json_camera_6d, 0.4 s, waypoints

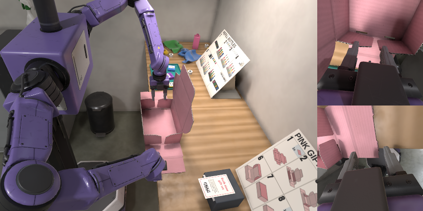R -8 250 825, 9 36 93, 8 93 -36, 60. L 2 -45 1107, -1 75 66, -99 7 -10, 51. Base. Camera 1632, 7 -75 -66
{"right": {"position": [-0.008, 0.250, 0.825], "rotation": [0.993, -0.109, -0.050, 0.083, 0.928, -0.362], "gripper": 0.060}, "left": {"position": [0.002, -0.045, 1.107], "rotation": [0.119, 0.661, -0.741, -0.993, 0.070, -0.097], "gripper": 0.051}, "base": [0.000, 0.000, 0.000]}

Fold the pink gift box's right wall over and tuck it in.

{"right": {"position": [-0.035, 0.291, 0.773], "rotation": [0.990, -0.083, -0.111, 0.049, 0.960, -0.277], "gripper": 0.060}, "left": {"position": [0.002, -0.041, 1.111], "rotation": [0.119, 0.663, -0.740, -0.993, 0.065, -0.101], "gripper": 0.051}, "base": [0.000, 0.000, 0.000]}
